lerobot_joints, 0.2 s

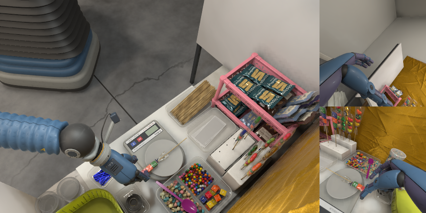R joints 4 63 3 91 48 -40 61, 673 -743 114, 30 31 -90, 71 -70 0, 29, tips 15 8 144, 15 70 142, 6 35 80, -8 31 70. L joints 2 22 -31 121 72 22 17, 562 22 245, 57 -80 17, -75 -59 -29, 116, tips 15 27 139, 23 -111 142, 6 -111 142, -11 -111 137. Torso joints 150. Camera 747 -970 866, -3 51 -86, 100 9 1
{"right_j1.pos": 3.9, "right_j2.pos": 63.1, "right_j3.pos": 3.0, "right_j4.pos": 91.3, "right_j5.pos": 47.5, "right_j6.pos": -39.9, "right_j7.pos": 61.3, "right_grip.pos": 25, "right_thumb_x.pos": 15.4, "right_thumb_y.pos": 8.1, "right_thumb_z.pos": 143.9, "right_index_x.pos": 15.2, "right_index_y.pos": 69.7, "right_index_z.pos": 141.9, "right_middle_x.pos": 6.2, "right_middle_y.pos": 35.3, "right_middle_z.pos": 79.9, "right_ring_x.pos": -8.3, "right_ring_y.pos": 31.3, "right_ring_z.pos": 70.3, "left_j1.pos": 2.4, "left_j2.pos": 21.6, "left_j3.pos": -31.2, "left_j4.pos": 120.7, "left_j5.pos": 71.9, "left_j6.pos": 21.9, "left_j7.pos": 17.2, "left_grip.pos": 100, "left_thumb_x.pos": 15.1, "left_thumb_y.pos": 26.8, "left_thumb_z.pos": 138.8, "left_index_x.pos": 23.1, "left_index_y.pos": -110.9, "left_index_z.pos": 142.2, "left_middle_x.pos": 6.1, "left_middle_y.pos": -110.8, "left_middle_z.pos": 142.1, "left_ring_x.pos": -10.6, "left_ring_y.pos": -111.5, "left_ring_z.pos": 137.5, "t1.pos": 149.9}

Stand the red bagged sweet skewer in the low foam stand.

{"right_j1.pos": 7.2, "right_j2.pos": 61.8, "right_j3.pos": 0.6, "right_j4.pos": 88.1, "right_j5.pos": 47.4, "right_j6.pos": -38.9, "right_j7.pos": 59.7, "right_grip.pos": 22, "right_thumb_x.pos": 14.5, "right_thumb_y.pos": 10.4, "right_thumb_z.pos": 143.9, "right_index_x.pos": 15.2, "right_index_y.pos": 68.7, "right_index_z.pos": 141.9, "right_middle_x.pos": 7.0, "right_middle_y.pos": 34.4, "right_middle_z.pos": 80.2, "right_ring_x.pos": -9.1, "right_ring_y.pos": 31.3, "right_ring_z.pos": 70.7, "left_j1.pos": 2.4, "left_j2.pos": 21.7, "left_j3.pos": -31.3, "left_j4.pos": 120.7, "left_j5.pos": 71.9, "left_j6.pos": 22.0, "left_j7.pos": 17.3, "left_grip.pos": 100, "left_thumb_x.pos": 15.1, "left_thumb_y.pos": 26.8, "left_thumb_z.pos": 138.8, "left_index_x.pos": 23.1, "left_index_y.pos": -110.9, "left_index_z.pos": 142.2, "left_middle_x.pos": 6.1, "left_middle_y.pos": -110.8, "left_middle_z.pos": 142.1, "left_ring_x.pos": -10.6, "left_ring_y.pos": -111.5, "left_ring_z.pos": 137.5, "t1.pos": 149.9}
